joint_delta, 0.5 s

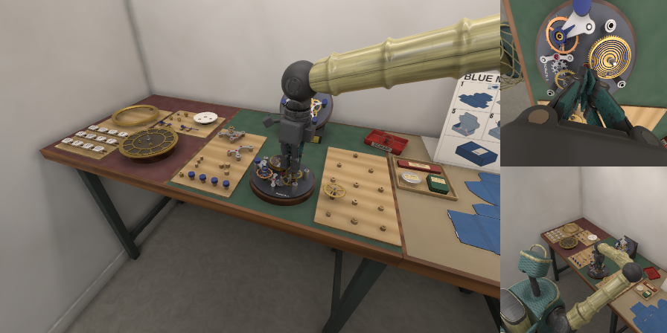R joints 131 26 58 109 -57 -71 0, 656 -11 68, 0 -1 -100, 92 -40 0, 3. Torso joints 459. Base. Camera 135 15 453, 78 14 -61, 17 -99 0

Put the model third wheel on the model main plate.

R500500500500500500500517 B500500500
